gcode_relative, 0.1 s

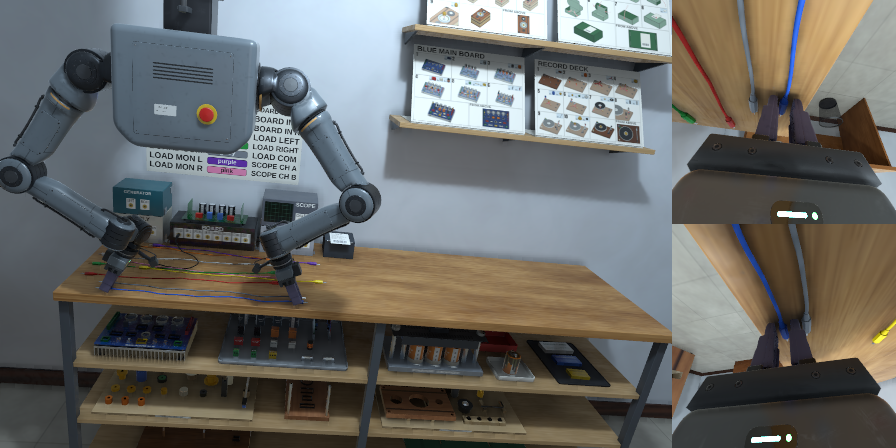R 100 -320 817, -2 -42 -91, 100 -5 0, 19. L 110 256 817, 1 43 -90, -100 3 0, 20. Base. Camera -1291 -240 1549, 94 -12 -32, -9 -99 11

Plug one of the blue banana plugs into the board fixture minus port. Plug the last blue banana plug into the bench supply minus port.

T1 G91 G1 X0.0 Y0.0 Z0.0 A0.0 B0.0 C0.0 S0.0
T2 G91 G1 X0.0 Y0.0 Z0.0 A0.0 B0.0 C0.0 S0.0
